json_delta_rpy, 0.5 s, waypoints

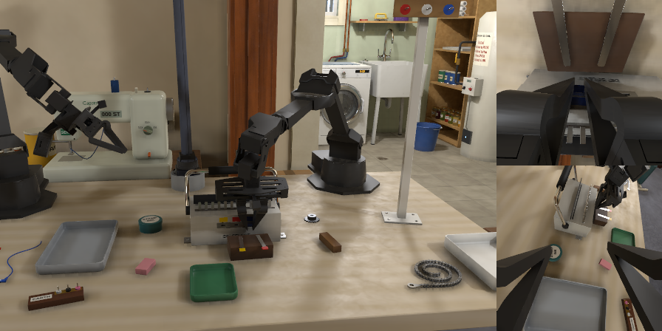R 331 -165 211, 8 73 -68, 95 14 27, 66. L 412 103 52, -25 2 -97, -8 -100 0, 11. Camera 1313 -89 470, -94 19 -30, 20 98 1

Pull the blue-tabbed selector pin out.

{"left": {"position": {"x": 16.0, "y": -1.6, "z": -0.3}, "rotation": {"roll": -0.7, "pitch": -9.0, "yaw": -0.1}, "grip": 0.01}}
